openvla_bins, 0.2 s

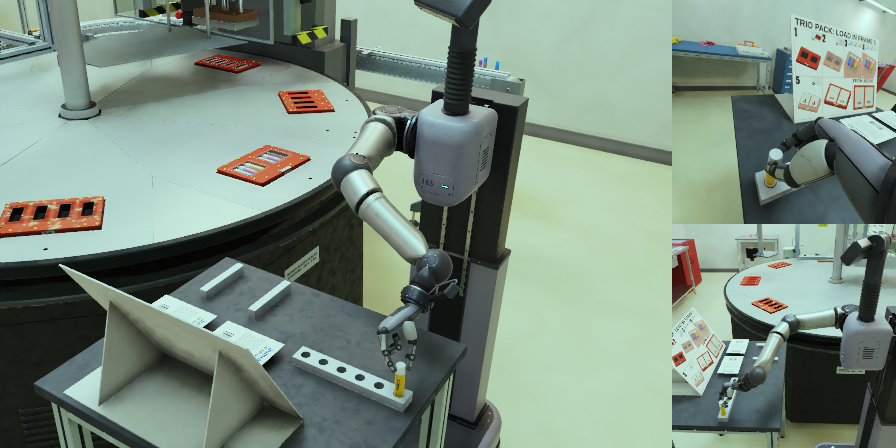R 118 260 1274, 12 98 -16, -97 8 -22, 6, tips 13 27 104, 13 52 105, 6 38 52, -8 36 46. Base. Camera 1791, 3 -88 -47

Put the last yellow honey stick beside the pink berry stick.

119 97 122 128 134 131 0 128 128 128 128 128 128 128 128 128 128 128 128 128 128 128
